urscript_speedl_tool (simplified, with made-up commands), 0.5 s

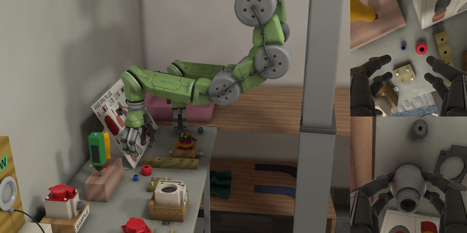R -11 763 1802, 0 100 0, 6 0 -100, 45, tips 19 -31 146, 18 30 146, -18 30 146, -18 -30 146. L -153 673 1395, 0 100 0, 58 0 82, 62, tips 18 39 146, 18 -39 146, -18 -39 146, -18 39 146. Base. Camera 1582, -1 37 93, 100 4 0

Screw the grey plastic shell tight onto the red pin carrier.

right: speedl(in_tool([0.001, 0.025, -0.078, 0.00, 0.00, -0.15]), a=5)
right: rq_move(199)
right: set_thumb([0.000, 0.024, -0.014])
right: set_index([0.000, -0.033, -0.024])
right: set_middle([0.000, -0.032, -0.022])
right: set_ring([0.000, 0.033, -0.023])
left: speedl(in_tool([0.000, 0.000, 0.000, 0.00, 0.00, 0.00]), a=5)
left: rq_move(128)
left: set_thumb([0.000, 0.000, 0.000])
left: set_index([0.000, 0.000, 0.000])
left: set_middle([0.000, 0.000, 0.000])
left: set_ring([0.000, 0.000, 0.000])
set_base([0.000, 0.000, 0.000])
